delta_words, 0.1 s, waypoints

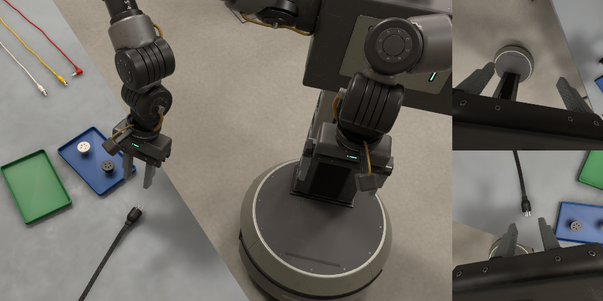R -134 976 593, -13 96 -26, -90 0 44, 38. L 234 782 481, 0 100 0, -97 0 22, 110. Camera 1095, 4 82 56, 100 -5 0

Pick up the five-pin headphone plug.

R right 2 down 24 near 6 tipnear 2 cw 1 tipleft 1 L right 0
